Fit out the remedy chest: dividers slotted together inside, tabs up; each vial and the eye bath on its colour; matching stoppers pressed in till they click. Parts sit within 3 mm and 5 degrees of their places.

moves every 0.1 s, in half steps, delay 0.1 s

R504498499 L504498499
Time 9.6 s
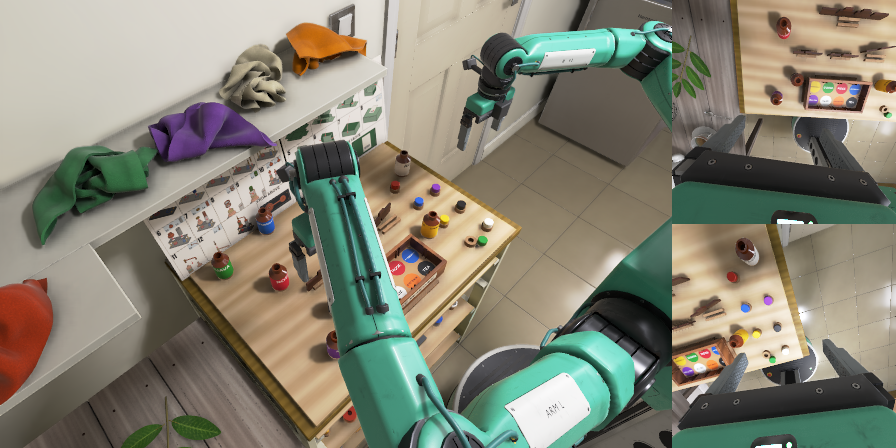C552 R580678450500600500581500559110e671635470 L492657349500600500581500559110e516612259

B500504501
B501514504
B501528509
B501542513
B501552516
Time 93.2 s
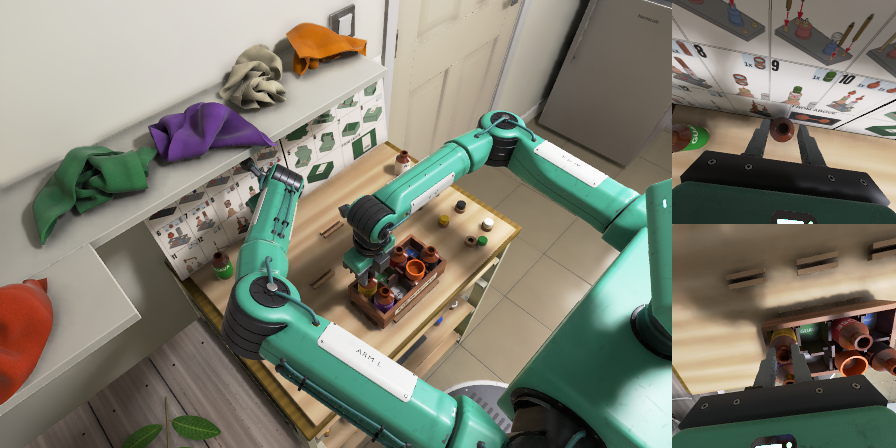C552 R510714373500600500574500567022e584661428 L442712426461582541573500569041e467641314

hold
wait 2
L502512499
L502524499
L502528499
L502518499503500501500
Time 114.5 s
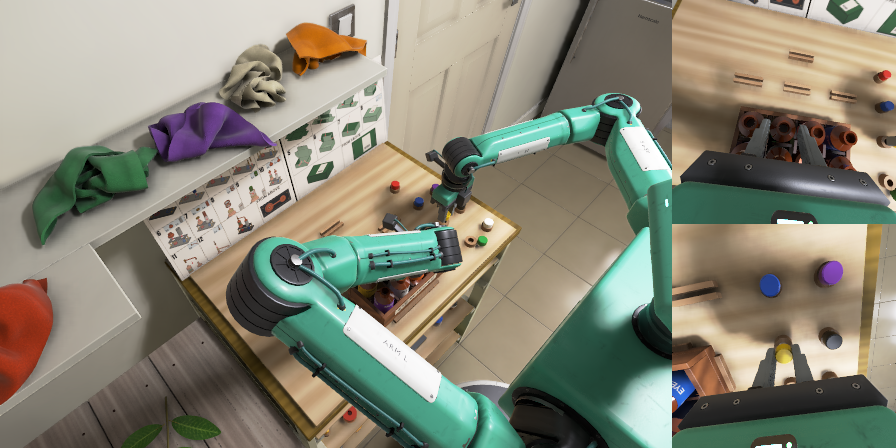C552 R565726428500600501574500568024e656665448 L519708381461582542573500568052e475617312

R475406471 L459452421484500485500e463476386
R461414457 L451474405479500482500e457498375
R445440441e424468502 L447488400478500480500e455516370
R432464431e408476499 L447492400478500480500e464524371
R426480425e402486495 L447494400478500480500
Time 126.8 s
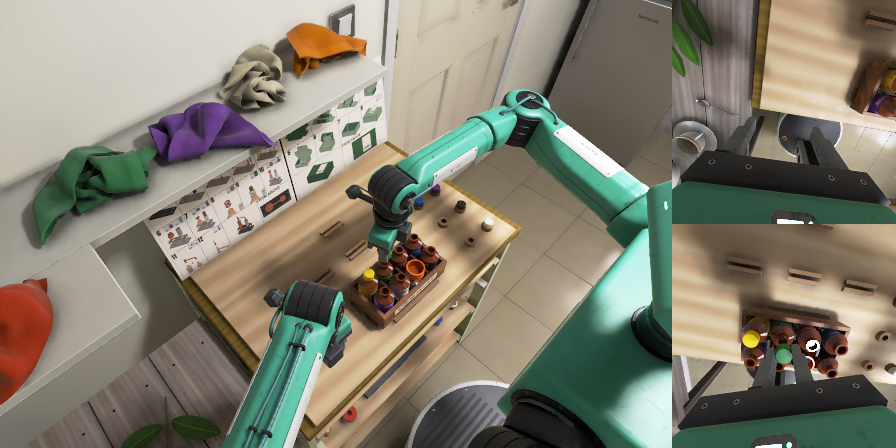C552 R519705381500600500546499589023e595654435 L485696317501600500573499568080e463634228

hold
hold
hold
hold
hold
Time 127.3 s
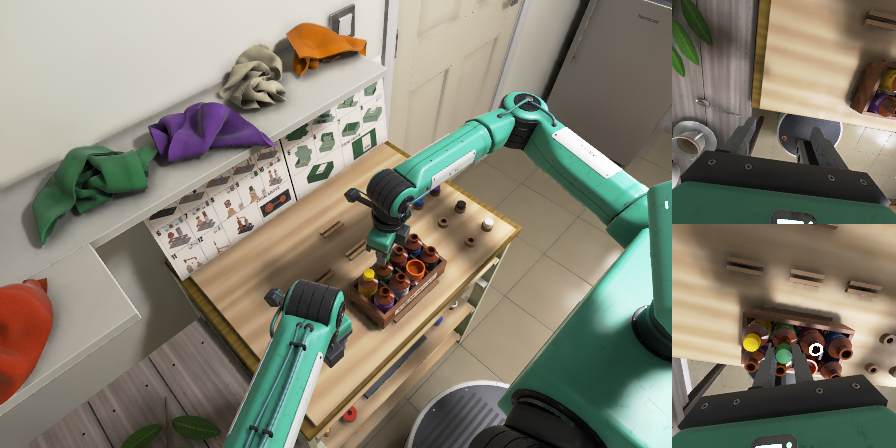C552 R519705381500600500546500589023e595654435 L485696317501600500573499568080e463634227

hold
hold
R504498501
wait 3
R503508501
R503516501
R502520499
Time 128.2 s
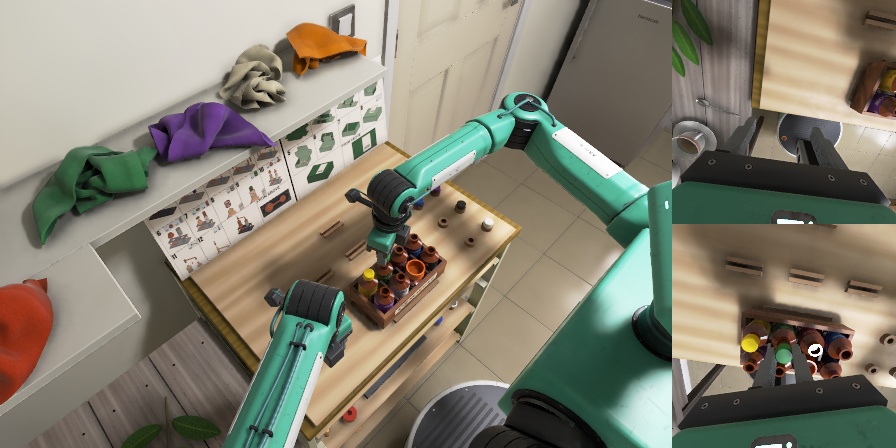C552 R519707381500600500546500589023e595654435 L485696317501600500573499568080e463634228

R504518499
R504518499
R503520501
R502522499
R503530501
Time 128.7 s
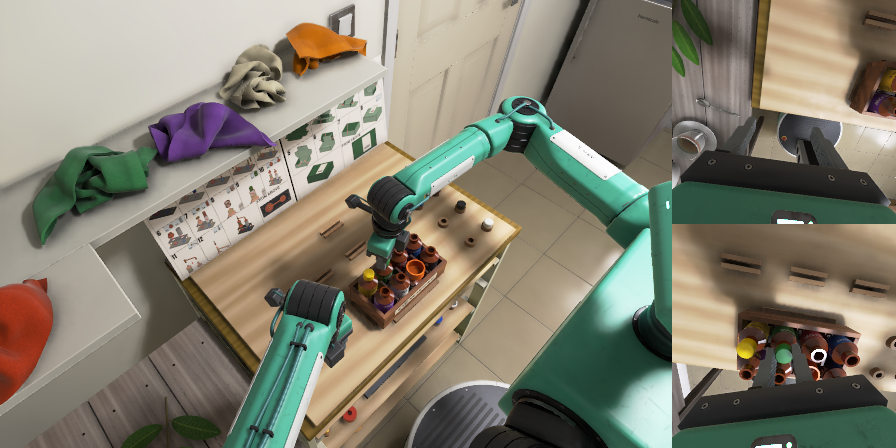C552 R519711381500600500546500589023e595657435 L485696317501600500573499568080e463634228

R503530501500500500500
R503526501
R503512501
R503498501
R503492501
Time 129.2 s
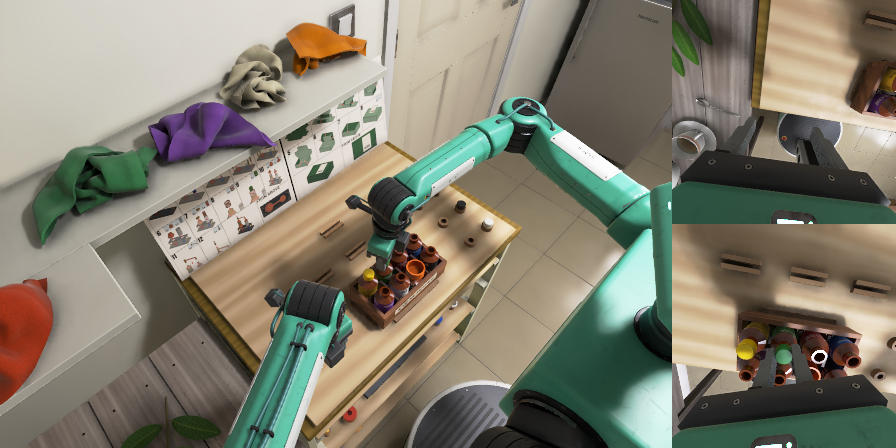C552 R519711381499600501546500589023e595657435 L485696317501600500573499568080e463634228

R504486501
hold
hold
R502496499
hold
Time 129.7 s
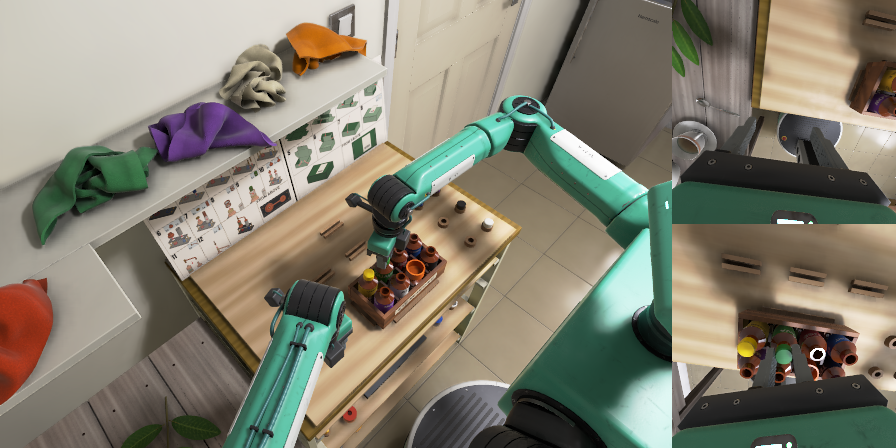C552 R519710381500600501546500589023e595656435 L485696317501600500573499568080e463634227

hold
hold
R504504501
R504510501500500500517
R504508501
hold
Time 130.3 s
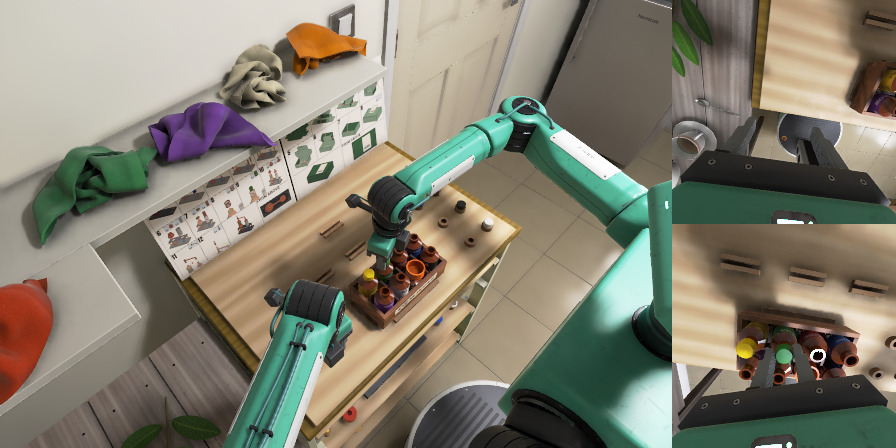C552 R519711382500600501546500589038e595657435 L485696317501600500573499568080e463634228

hold
R502496499
R502478499
R504458505
R510448533500504500500
R515454565500508500500
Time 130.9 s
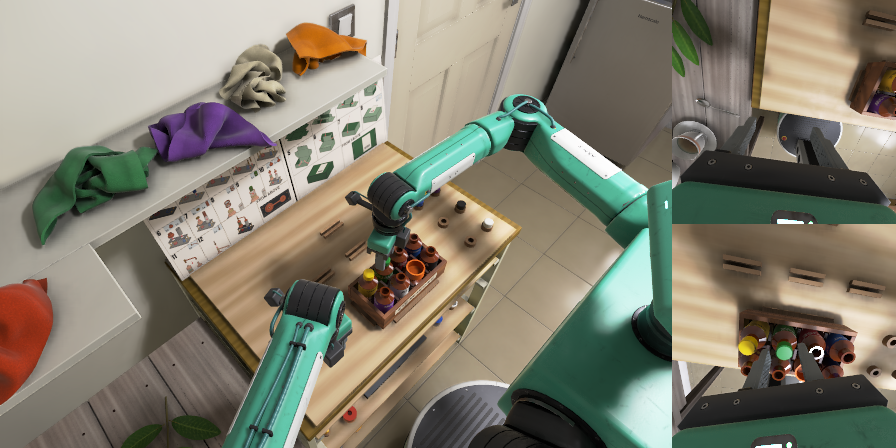C552 R520705383500600501546500589040e597654436 L485696317501600500573499568080e463634228

R520482591500510500500
R522512603500512500500e559506527
R524530606500514500500e558514526
R524532606500514500500
R523534604500514500500
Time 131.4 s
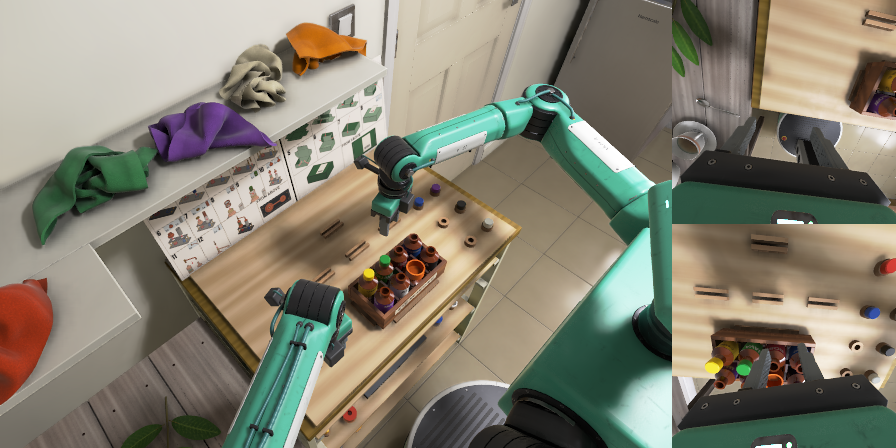C552 R524705405500600500554500584040e609654442 L485696317501600500573499568080e463634228

R523532604502516499500
R523532604503516501500
R523532604501514502500
R524532606500514500500
R522532607502514499500
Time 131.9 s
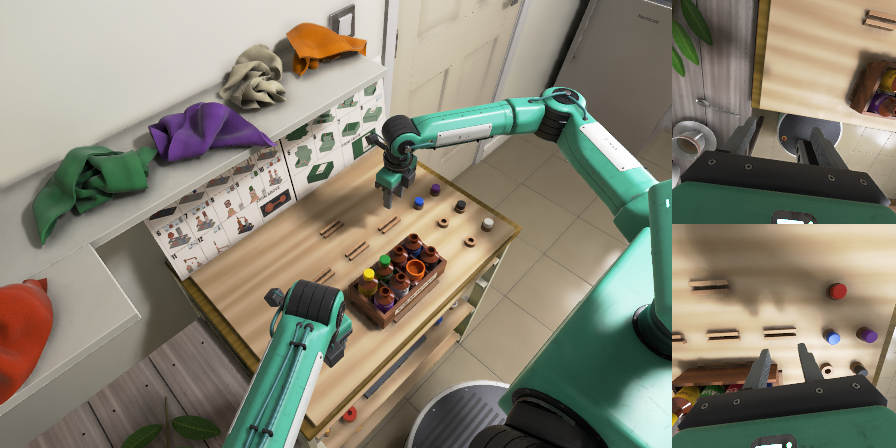C552 R529714433500600500565500576040e622659446 L485696317501600500573499568080e463634227

R522534603502514499500
R522536596501512502500
R516534573501508502500
R511530547
R506516521
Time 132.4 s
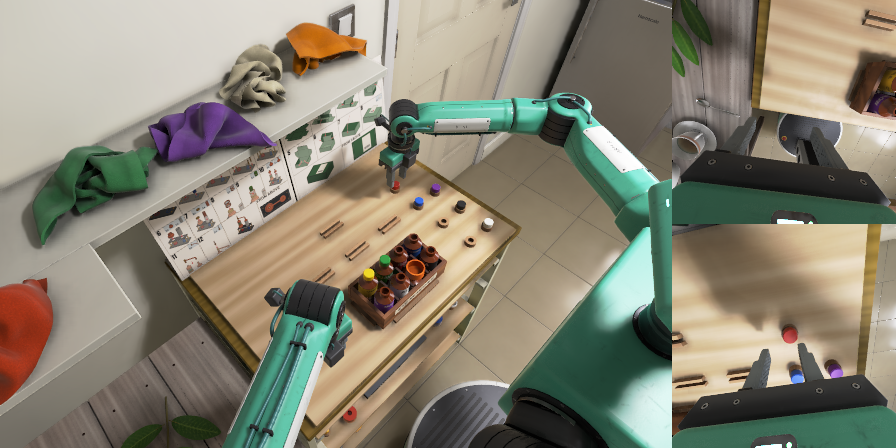C552 R534723459500600500573500568040e627664447 L485696317501600500573499568080e463634227

hold
hold
R501498497
hold
hold
hold
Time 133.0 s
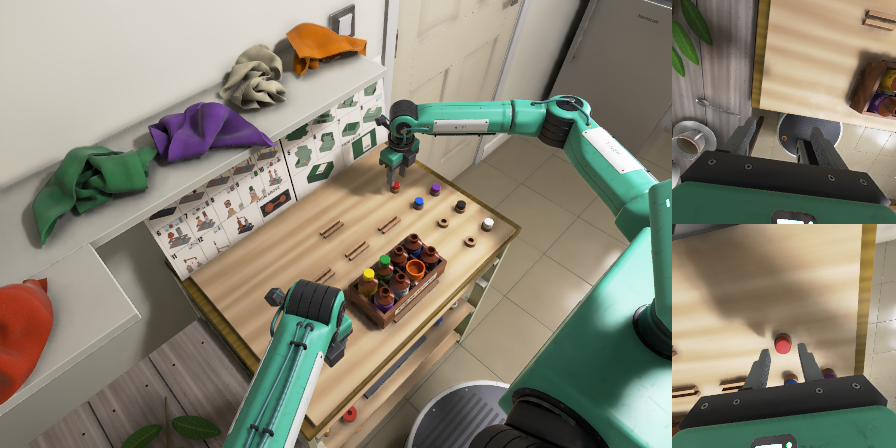C552 R535726462500600500574500568040e627665447 L485696317501600500573499568080e463634227

hold
R501498497
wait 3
R500514500
R500530500
R502532499
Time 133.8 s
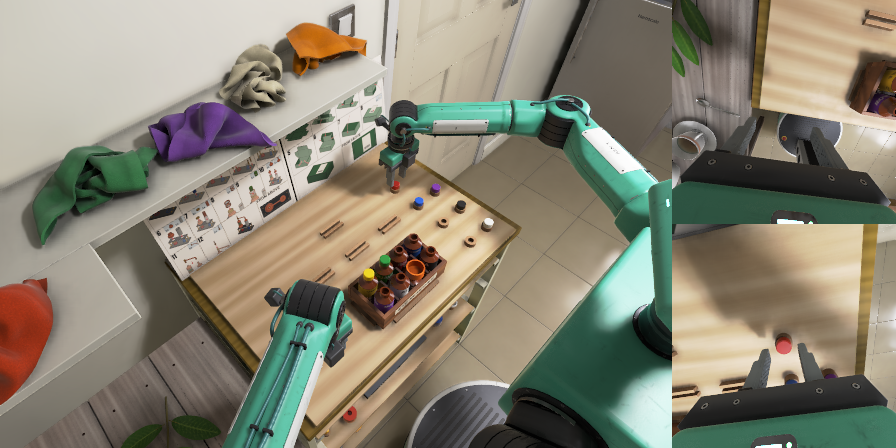C552 R534727461500600500574500568040e627666447 L485696317501600500573499568080e463634227

R502522499
R501510497
hold
hold
R502498499500500500472
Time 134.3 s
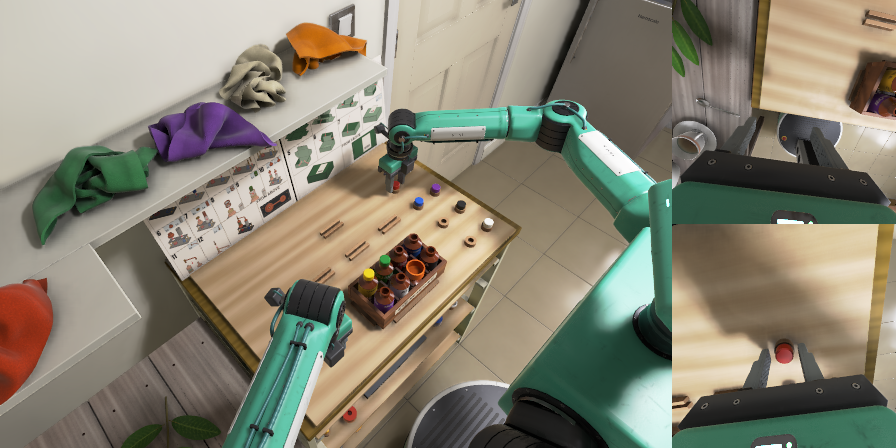C552 R534732461500600501574500568040e627668447 L485696317501600500573499568080e463634227

hold
hold
hold
R502496499
R503478497
R501458491
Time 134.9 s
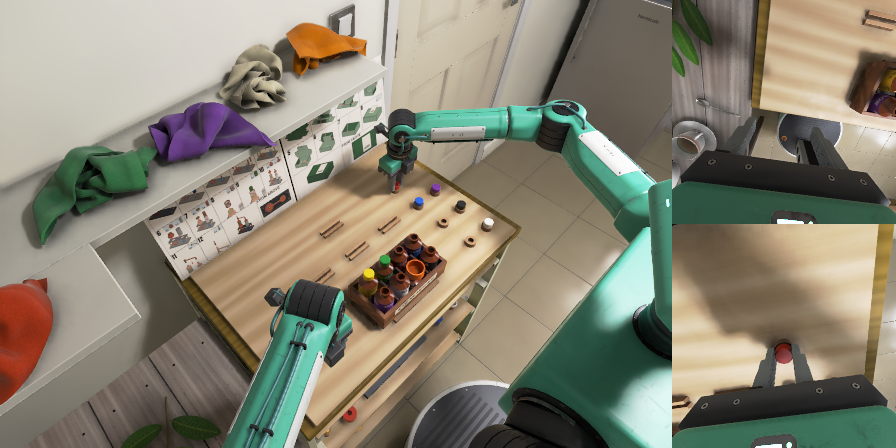C552 R534732461500600500574500568023e626668447 L485696317501600500573499568080e463634227

R499442462
R496440429e496468501
R494448407
R494456396
R493460392
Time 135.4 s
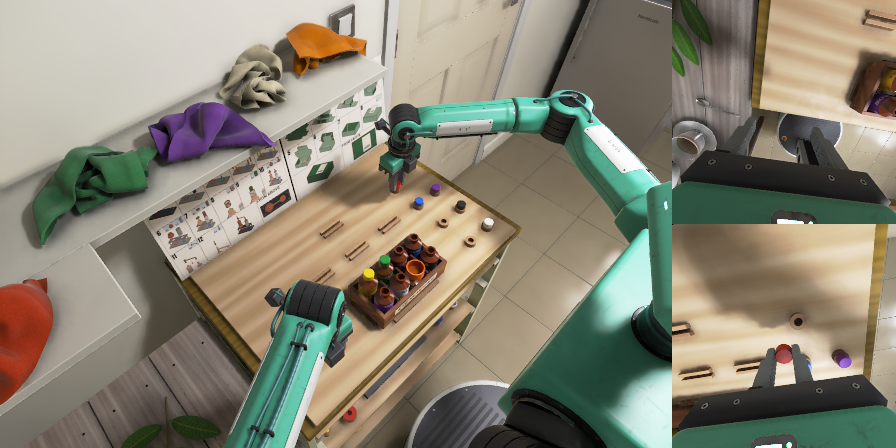C552 R533719448500600501574500568023e627661447 L485696317501600500573499568080e463635227

R493462392
R493462392
R494464391
R493464392
R493462394
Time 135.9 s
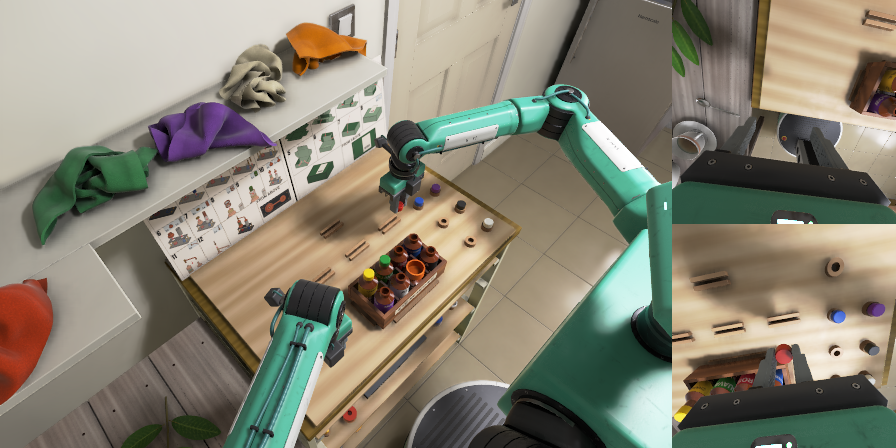C552 R531710420500600501574500568023e621657446 L485696317501600500573499568080e463635227

R493466392
R494476396
R497496420
R499512449
R501514478
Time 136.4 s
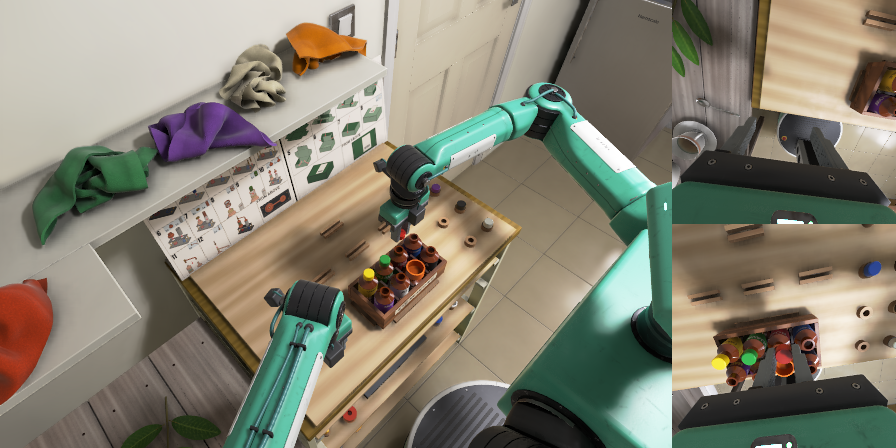C552 R529704392500600501574499568023e607654441 L485696317501600500573499568080e463635227

R502506493
hold
hold
hold
hold
hold
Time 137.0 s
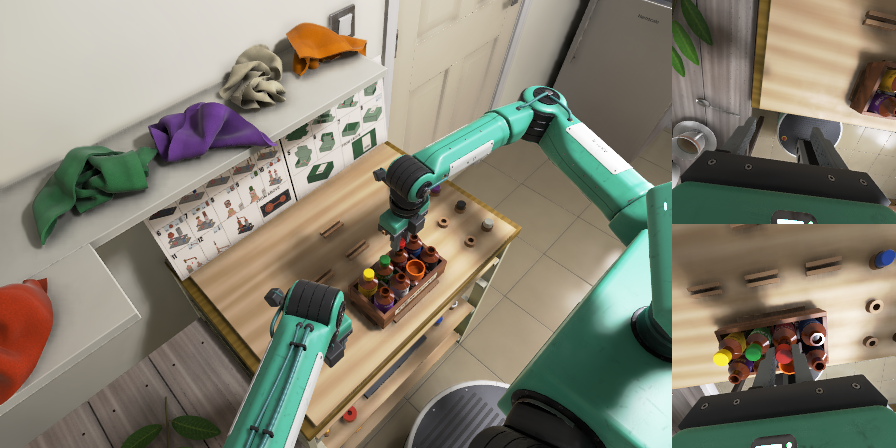C552 R529705390500600500574500568023e607654441 L485696317501600500573499568080e463635227

R505498502
hold
R503498501
hold
hold
R504508499
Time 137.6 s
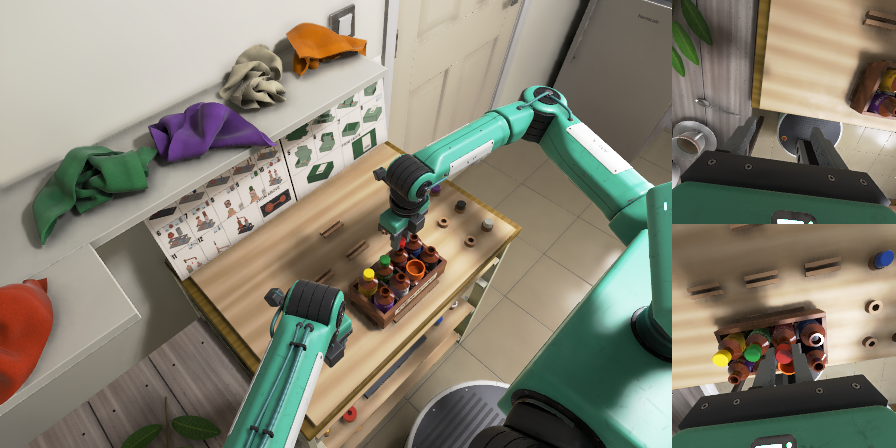C552 R529705391500600500574500568023e607654441 L485696317501600500573499568080e463635227

R504518499499500498500
R503522501e501508502
R503520501
R502518499
R504520499
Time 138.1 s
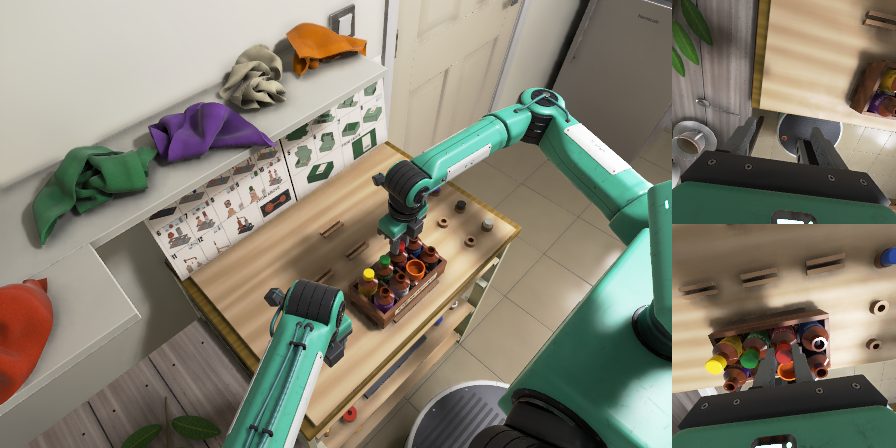C552 R529710391501600500574499568023e607656441 L485696317501600500573499568080e463634228

R503522501
R503530501
R503532501
R503526501
R503512501
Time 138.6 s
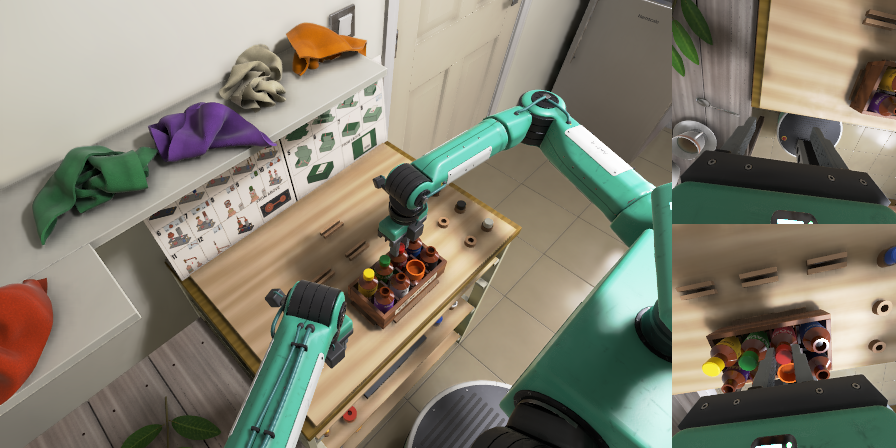C552 R529711390500600500574500568024e607657441 L486696317501600500573499568080e463634228

R503498501
R503492501
R502486499
R504486499
hold
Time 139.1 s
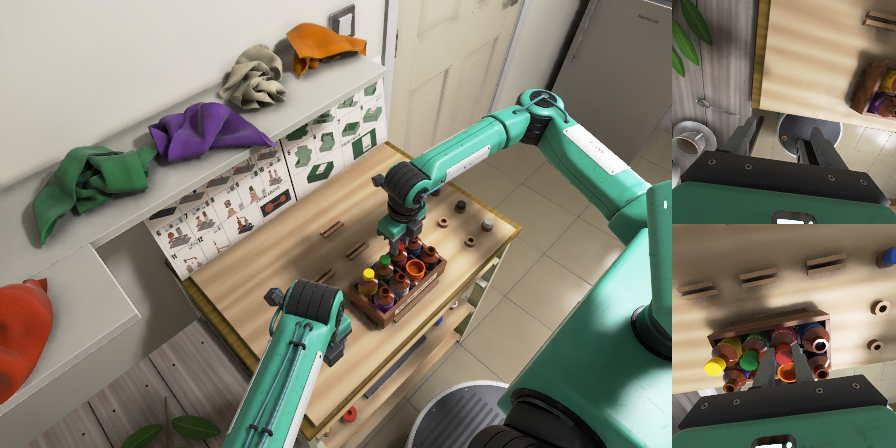C552 R528710391501600500574499568023e606657441 L485696317501600500573499568080e463634228

hold
hold
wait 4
R504504499
R504510499500500500517
R504508499
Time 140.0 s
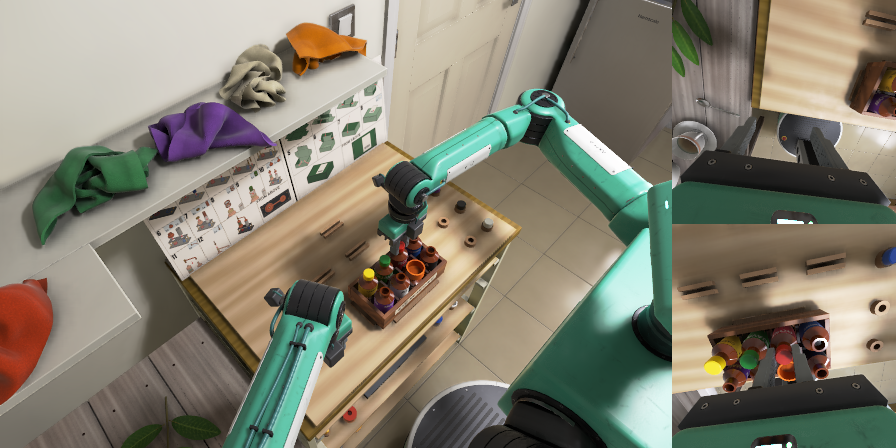C552 R529711391501600500574499568027e607657441 L485696317501600500573499568080e463634227

hold
hold
R503496501
R503482501
R503462503
R510440516
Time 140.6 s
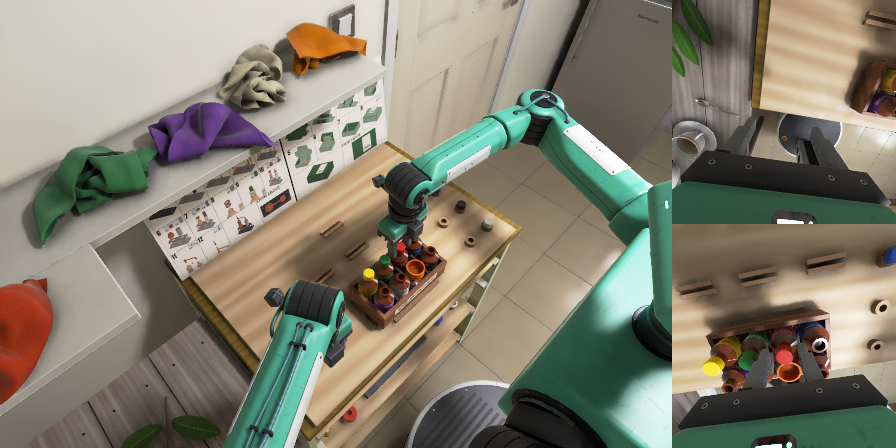C552 R529710391501600500574499568040e607656441 L485696317501600500573499568080e463634227

R517434534
R527466563
R535506583
R537534591e565520521
R537544591e566522518
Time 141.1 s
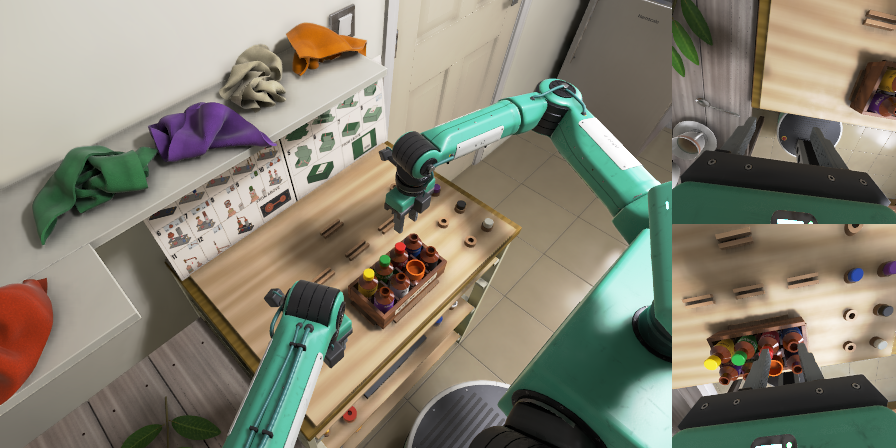C552 R534701403501600500574499568040e616653444 L485696317501600500573499568080e463634228

R536546587501500502500e560524514
R538548586
R536544587
R536546587
R535546585
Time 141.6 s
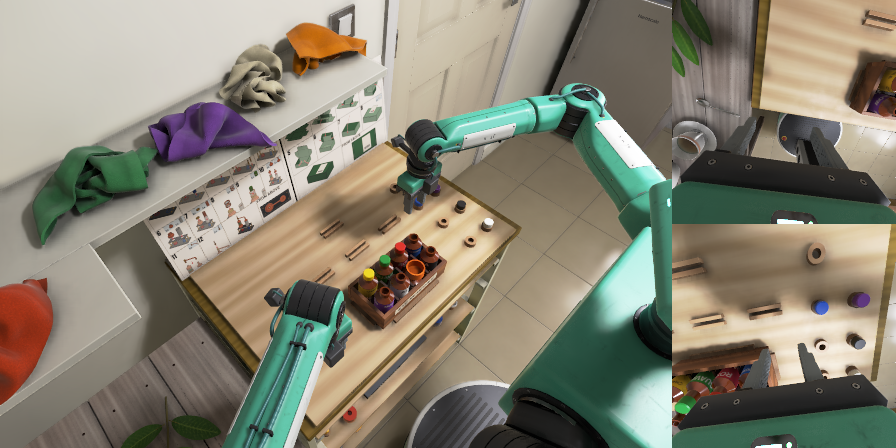C552 R543713427500600500574500568040e633659448 L485696317501600500573499568080e463634227

R533550578
R526544559
R517536536
R508518516
hold
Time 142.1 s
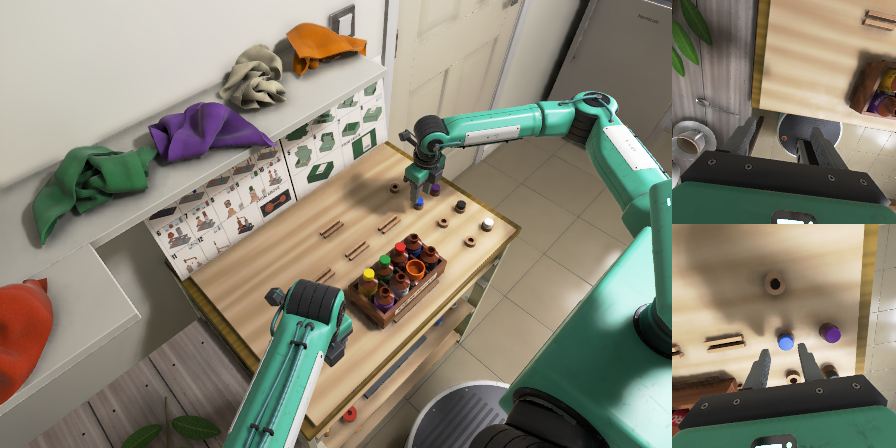C552 R550725444500600500573500568040e643665448 L485696317501600500573499568080e463634227

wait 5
R501498497
hold
hold
hold
R501514497
R501530497
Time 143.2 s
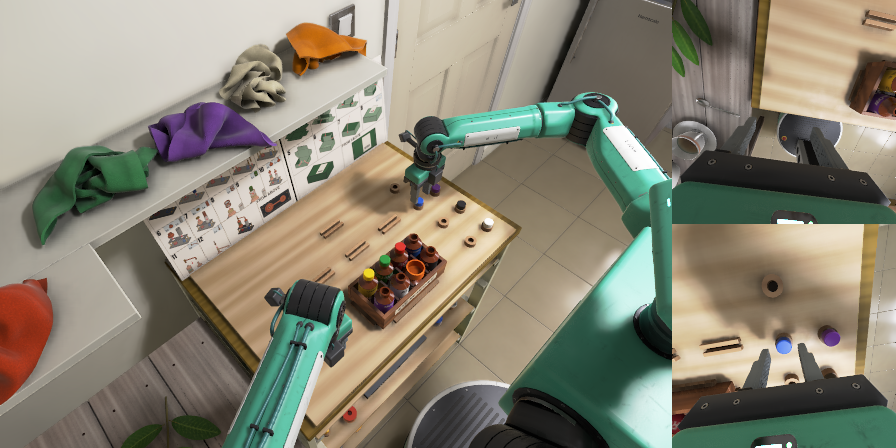C552 R550726445500600500574500568040e643665448 L485696317501600500573499568080e463634228

R502532499
R502522499
R502510499
R502502499
hold
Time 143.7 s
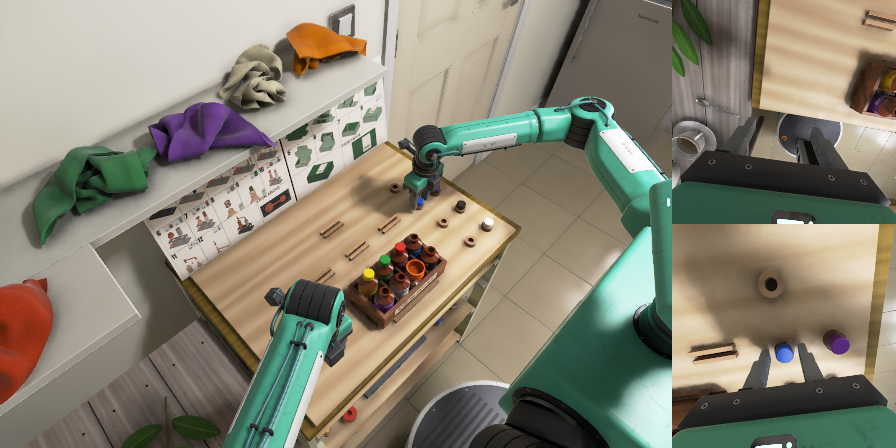C552 R550732445500600500574500568040e642668448 L485696317501600500573499568080e463634228

R502498499501500502472
hold
R502498499500500500500
hold
R502490499
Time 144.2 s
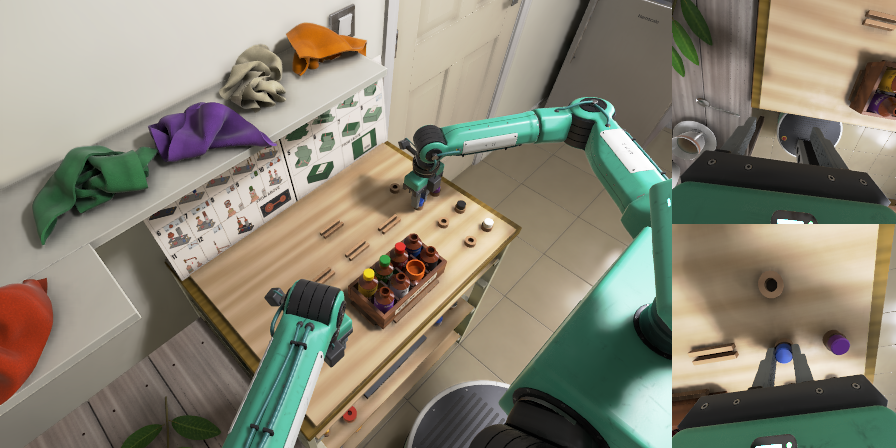C552 R550732445500600500574500568024e643668448 L485696317501600500573499568080e463634228

R502474499
R499454485
R493442464
R488438443e479468501
R481444426
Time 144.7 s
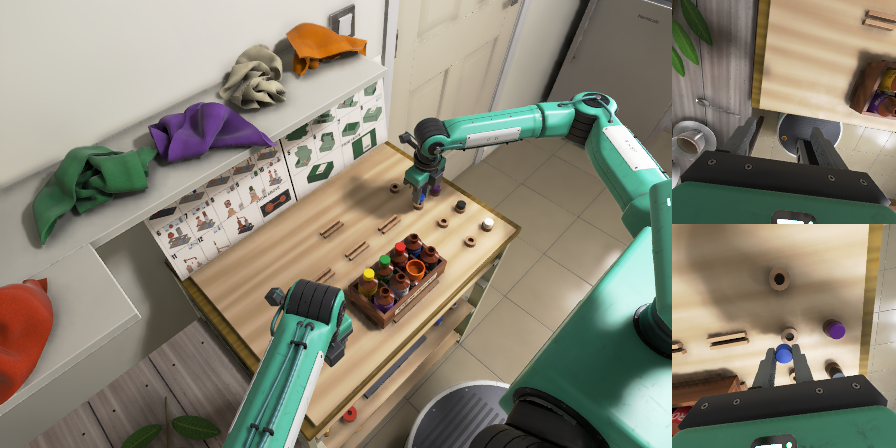C552 R548721438500600501574500568024e641663448 L485696317501600500573499568080e463634227

R481448418
R479452414
R481454413
R481454413
R481456413
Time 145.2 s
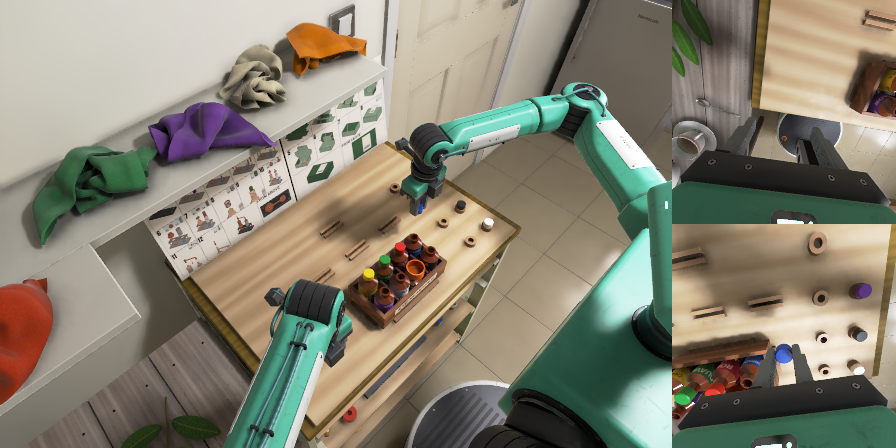C552 R543708416500600501574500568024e630657447 L485696317501600500573499568080e463635227

R482462415
R486480426
R490502450
R494512472
hold
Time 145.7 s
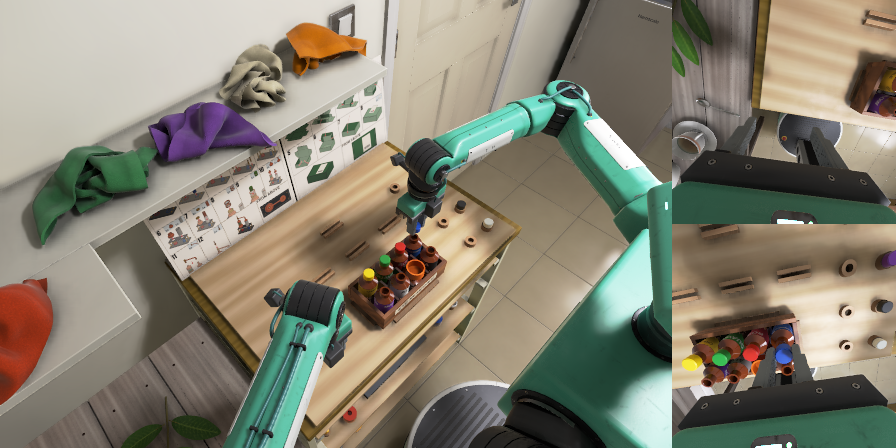C552 R539705400500600501574500568024e620654445 L485696317501600500573499568080e463635227

hold
hold
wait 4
R504500501
hold
hold
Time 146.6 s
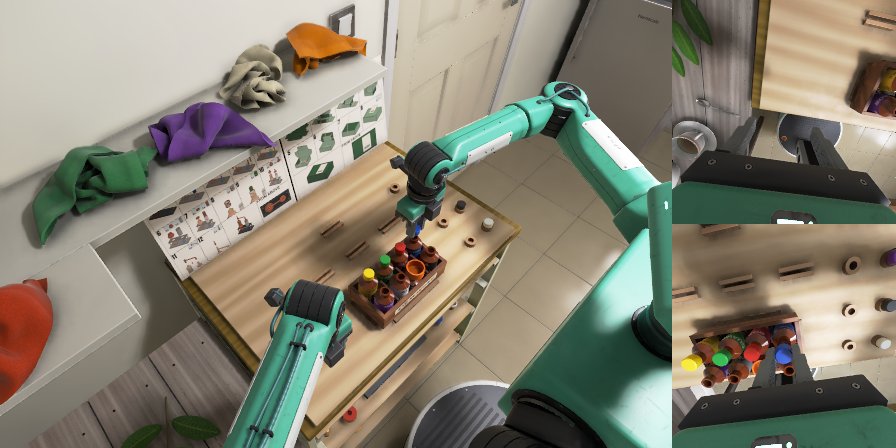C552 R539705399500600500574500568024e620655445 L485696317501600500573499568080e463635227

hold
R502508499
R502518499501500502500
R503520501
R503518501
R502518499
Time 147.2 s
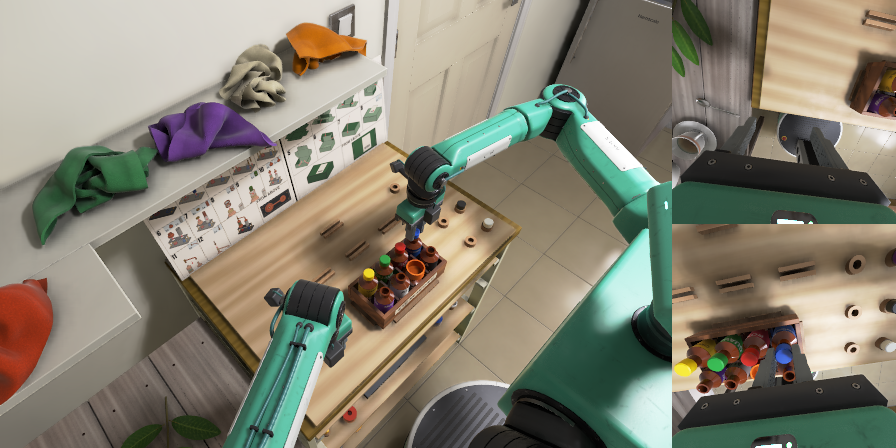C552 R539709400499600501574500568024e620657445 L485696317501600500573499568080e463635227

R504522499
R504522499e500504500
R503530501e497506499
Re498516501
hold
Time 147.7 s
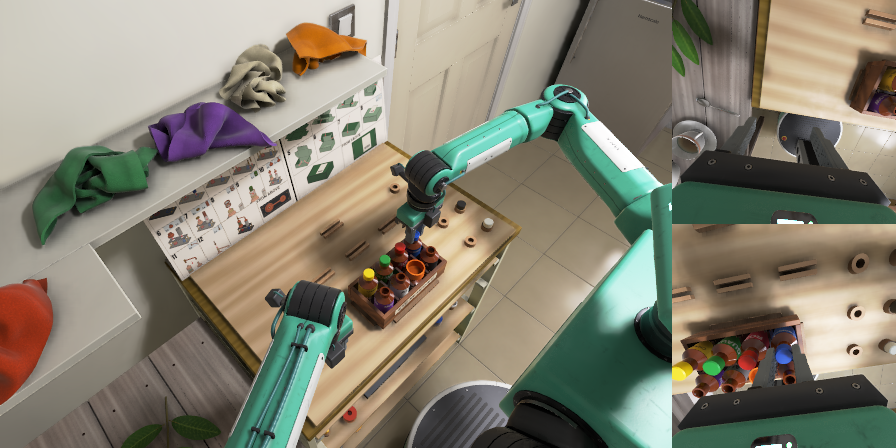C552 R539711399499600501574500568024e620657445 L486696317501600500573499568080e463635228

R503512501
R503500501
R502492499
R504486499
R504486499
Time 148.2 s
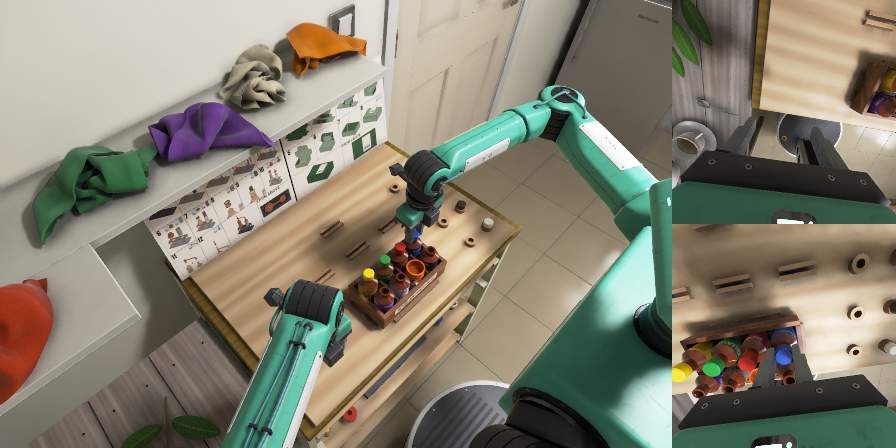C552 R538711400499600500574500568024e620658445 L485696318501600500573499568080e463634228

hold
hold
hold
hold
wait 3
R504504499
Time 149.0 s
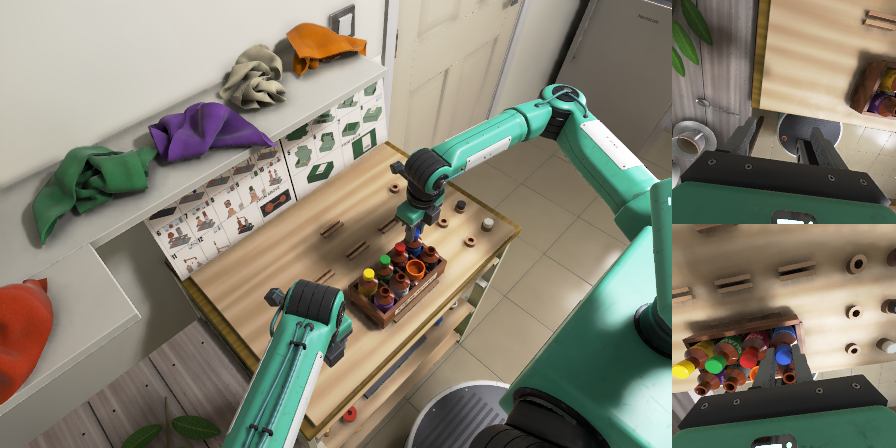C552 R539710400499600501574500568024e620657445 L485696317501600500573499568080e463633228

R504510499500500500517
R504510499
hold
hold
R502494499
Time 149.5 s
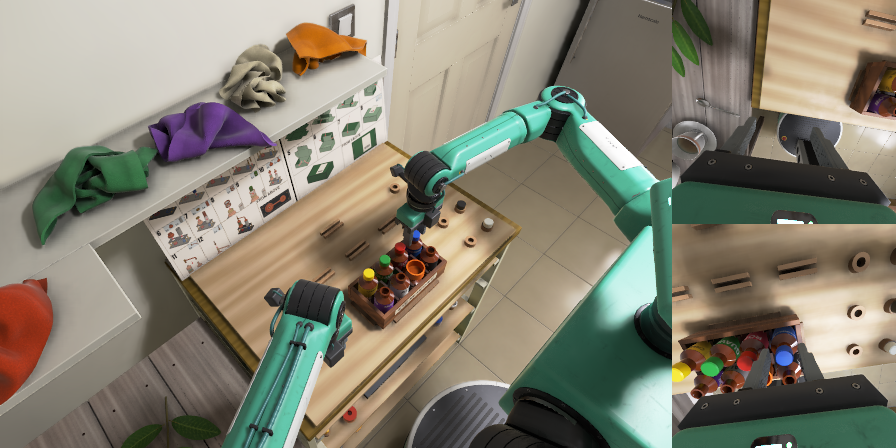C552 R539712399499600501574500568041e620658445 L485696317501600500573499568080e463633228

R502478499
R503458503
R511438519
R521434541
R534466569
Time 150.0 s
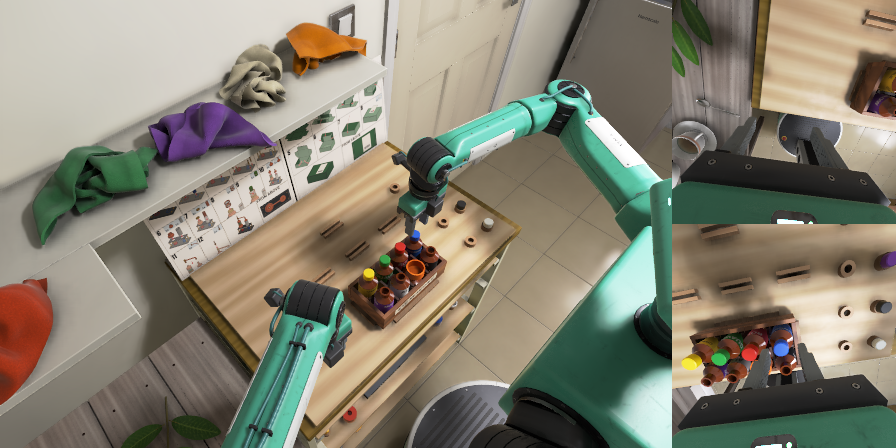C552 R540702402499600501573500568041e621654446 L485696317501600500573499568080e463633228

R540510587
R543538595
R542544593
R542546591e563520505
R542546593e560514501
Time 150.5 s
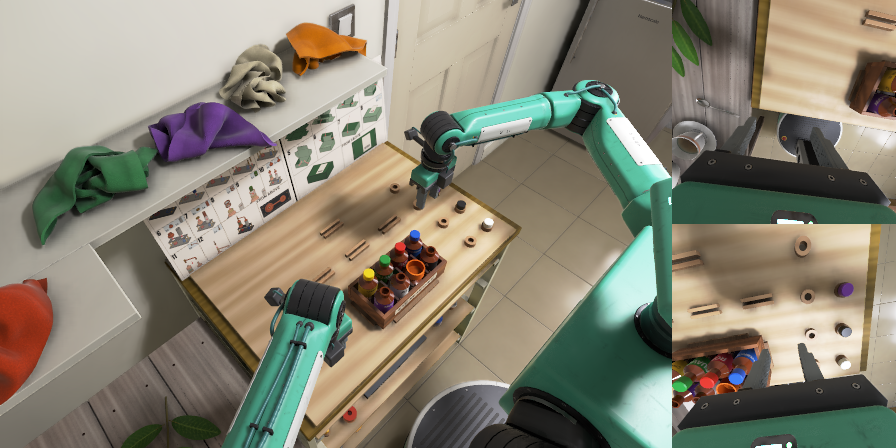C552 R550707425499600500574500568041e639657448 L485696317501600500573499568080e463633228

R542546591e552516502
R542546591
R539544590
R539548584
R530544564
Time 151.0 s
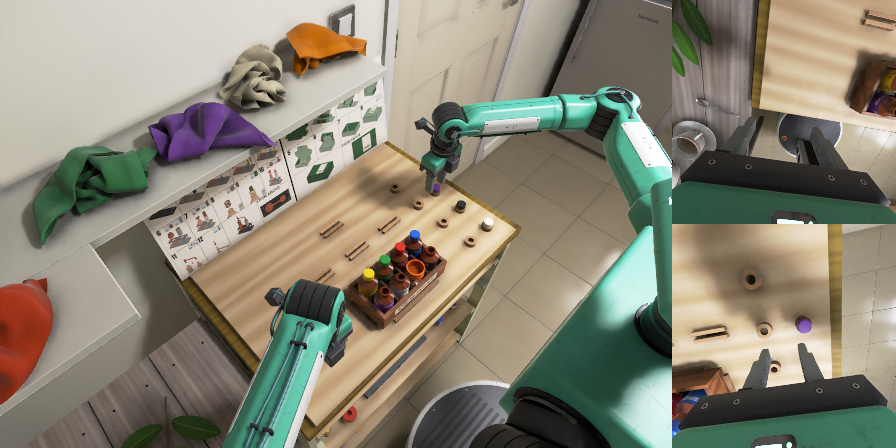C552 R560719450499600500574500568041e653661448 L485696317501600500573499568080e463633228

R519536540
R509520518502500499500
hold
hold
hold
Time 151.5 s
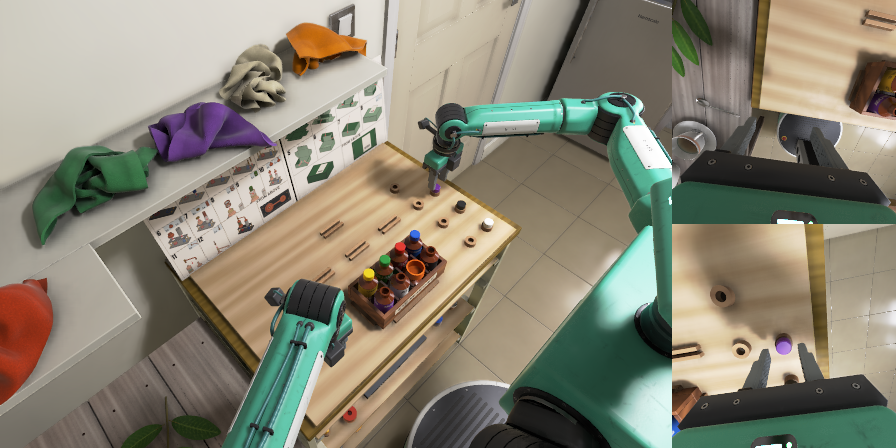C552 R564726458500600501573500568041e656665448 L485696317501600500573499568080e463633228

R502498499
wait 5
R499498498
hold
hold
hold
R501512497
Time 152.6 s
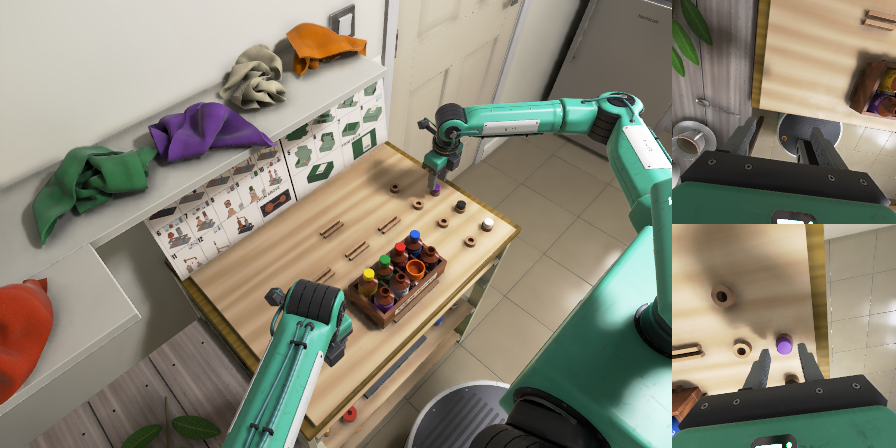C552 R563726458500600501573500568041e656664448 L485696317501600500573499568080e463633228

R501528497
R502530499
R502522499
R502512499
hold
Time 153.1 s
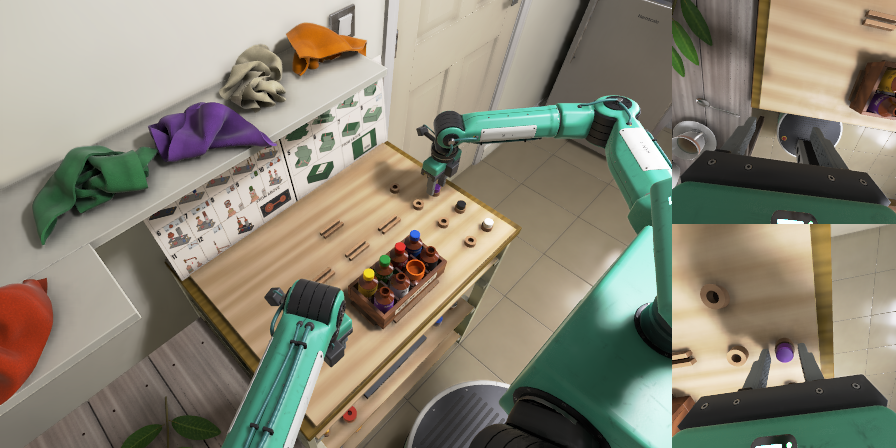C552 R563732457500600501573500568041e656667448 L485696317501600500573499568080e463633228

hold
R502498499500500500472
hold
hold
R501498497
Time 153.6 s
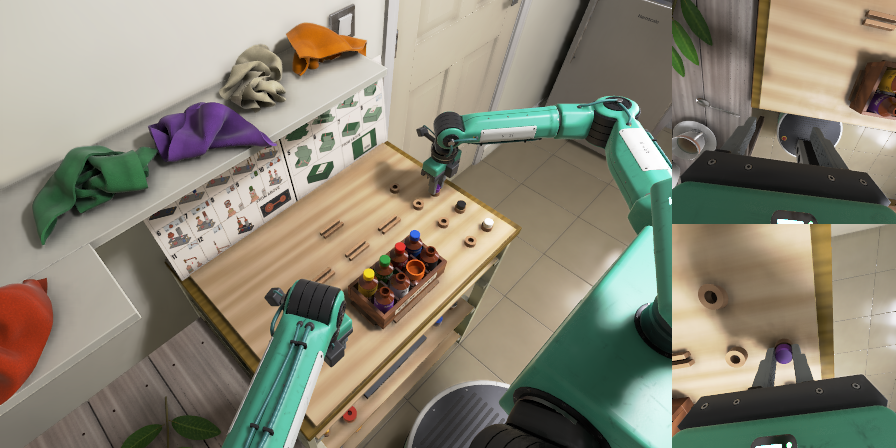C552 R563732457500600501574500568024e656667448 L485696317501600500573499568080e463633228

R501494497
R501476497
R501452497
R501424496
R496406489
R488400472e484458502 Le499498503
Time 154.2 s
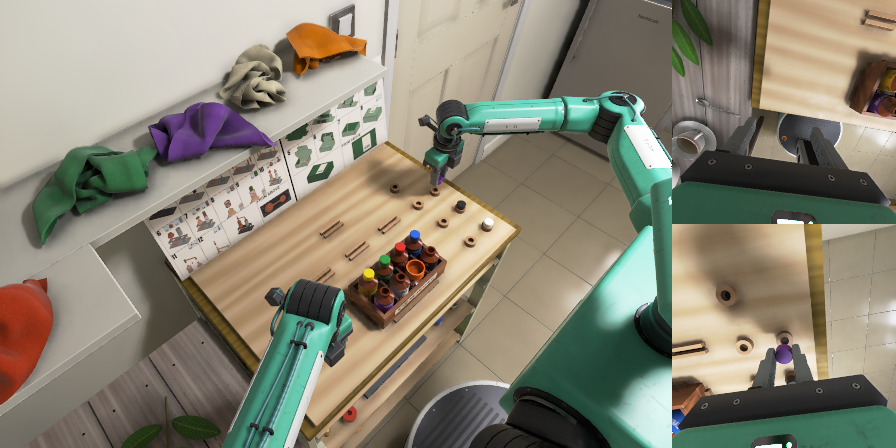C552 R563718457500600501574500568024e656662448 L485696317501600500573499568080e463633228

R479406454
R468432431
R459460411
R456482401
R453492400
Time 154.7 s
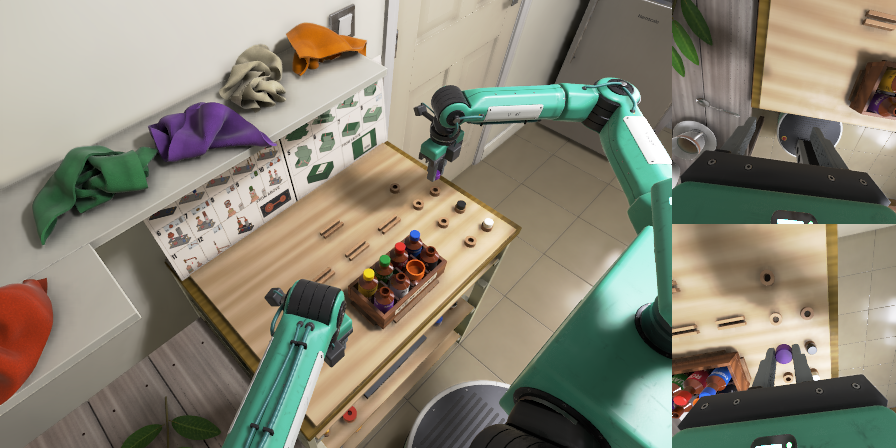C552 R554703438500600501573499568024e646655448 L485696317501600500573499568080e463633228

R454496398e431490497
R454494398
R454494398
R454494398
R455496399
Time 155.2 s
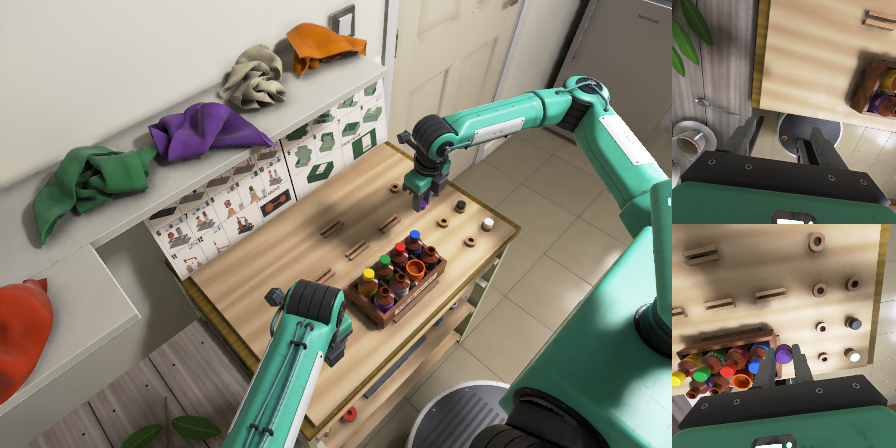C552 R541702410500600501574499568024e627653447 L485696317501600500573499568080e463633228

R453494400
R453494400
R455494399
R455494399e412492464
R455496399e412488458
